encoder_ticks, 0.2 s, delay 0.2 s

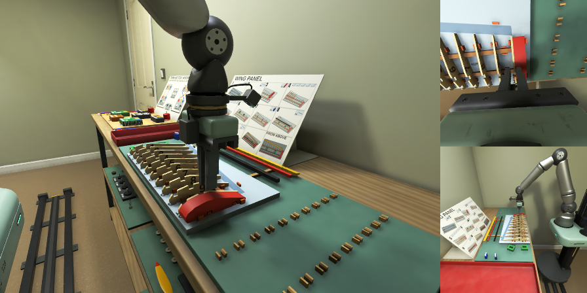R joints 27 17 13 119 -5 44 -10, 448 -117 74, 0 0 -100, -2 -100 0, 12. Torso joints 488. Camera 265 -420 250, 54 78 -30, 82 -57 1
2359,2246,2195,3401,1987,2553,1937,12,488

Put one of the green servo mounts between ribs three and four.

2249,2185,2197,3418,2009,2593,2221,46,488
